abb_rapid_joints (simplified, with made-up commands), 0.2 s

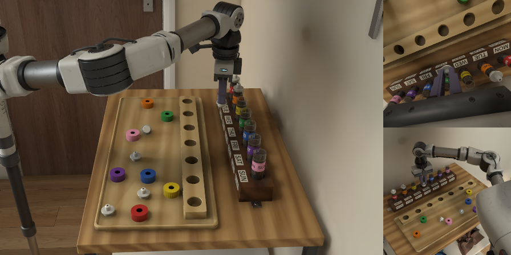R joints 16 104 -89 80 -76 94 -124, 768 248 138, -1 0 -100, -15 99 0, 11. Torso joints 600. Base. Camera 939 -804 696, -20 83 -53, 97 25 2
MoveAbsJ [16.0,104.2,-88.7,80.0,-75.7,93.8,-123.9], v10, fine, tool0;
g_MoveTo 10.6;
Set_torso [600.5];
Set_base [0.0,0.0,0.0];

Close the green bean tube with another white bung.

MoveAbsJ [11.5,104.3,-89.7,67.1,-76.9,95.8,-132.3], v300, fine, tool0;
g_MoveTo 0.0;
